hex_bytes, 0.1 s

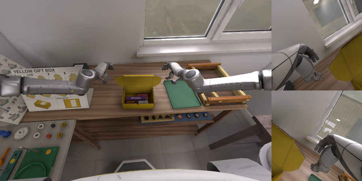R 207 513 564, -24 87 43, -18 -47 86, 49, tips 13 18 134, 25 83 136, 6 83 136, -11 84 131. L -172 514 566, 23 88 43, -18 47 -87, 49, tips 13 -18 134, 25 -84 135, 6 -83 135, -11 -84 132. Base. Camera 700, 0 78 63, 100 0 0

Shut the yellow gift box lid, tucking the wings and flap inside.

88480B81E80080080085E8008008008008008008008008008008008008837F082280080080085D800800800800800800800800800800800800800800800
